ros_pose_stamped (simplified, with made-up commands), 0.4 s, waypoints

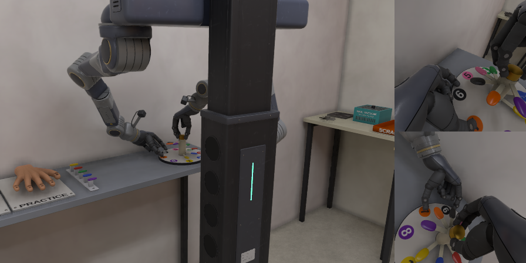R 446 -164 817, 0 0 -100, 95 32 0, 20, tips 15 28 124, 24 63 125, 6 64 125, -10 40 58, -21 39 53. L 500 -101 745, -45 -56 -70, -77 64 -1, 46, tips 17 -5 124, 15 -89 124, 6 -43 74, -10 -40 66, -21 -39 60. Base. Camera -789 551 1213, 81 -52 -26, -54 -84 1
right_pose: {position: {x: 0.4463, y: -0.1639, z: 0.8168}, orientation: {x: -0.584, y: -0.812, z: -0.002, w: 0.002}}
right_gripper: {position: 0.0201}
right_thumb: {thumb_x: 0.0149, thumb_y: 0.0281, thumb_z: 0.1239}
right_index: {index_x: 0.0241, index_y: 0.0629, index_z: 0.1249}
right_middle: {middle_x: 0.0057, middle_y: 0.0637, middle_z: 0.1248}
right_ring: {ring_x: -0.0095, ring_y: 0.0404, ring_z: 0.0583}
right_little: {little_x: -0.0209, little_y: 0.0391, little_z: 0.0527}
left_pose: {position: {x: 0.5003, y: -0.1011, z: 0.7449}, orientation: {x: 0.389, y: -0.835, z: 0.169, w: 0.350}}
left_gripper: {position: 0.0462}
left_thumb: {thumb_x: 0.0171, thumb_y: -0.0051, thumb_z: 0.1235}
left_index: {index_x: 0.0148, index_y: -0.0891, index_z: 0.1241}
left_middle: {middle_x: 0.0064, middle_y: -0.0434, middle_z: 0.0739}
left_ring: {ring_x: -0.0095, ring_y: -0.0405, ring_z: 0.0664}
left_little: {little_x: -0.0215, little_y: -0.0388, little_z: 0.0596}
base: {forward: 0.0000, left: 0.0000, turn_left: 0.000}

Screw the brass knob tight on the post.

right_pose: {position: {x: 0.4463, y: -0.1639, z: 0.8148}, orientation: {x: -0.863, y: -0.505, z: 0.005, w: 0.004}}
right_gripper: {position: 0.0051}
right_thumb: {thumb_x: 0.0168, thumb_y: 0.0428, thumb_z: 0.1202}
right_index: {index_x: 0.0227, index_y: 0.0552, index_z: 0.1225}
right_middle: {middle_x: 0.0055, middle_y: 0.0553, middle_z: 0.1215}
right_ring: {ring_x: -0.0104, ring_y: 0.0412, ring_z: 0.0567}
right_little: {little_x: -0.0205, little_y: 0.0399, little_z: 0.0519}
left_pose: {position: {x: 0.4986, y: -0.0997, z: 0.7346}, orientation: {x: 0.391, y: -0.836, z: 0.162, w: 0.349}}
left_gripper: {position: 0.0541}
left_thumb: {thumb_x: 0.0114, thumb_y: -0.0001, thumb_z: 0.1227}
left_index: {index_x: 0.0100, index_y: -0.0955, index_z: 0.1227}
left_middle: {middle_x: 0.0064, middle_y: -0.0436, middle_z: 0.0730}
left_ring: {ring_x: -0.0095, ring_y: -0.0406, ring_z: 0.0664}
left_little: {little_x: -0.0213, little_y: -0.0388, little_z: 0.0596}
base: {forward: -0.0004, left: -0.0002, turn_left: 0.000}
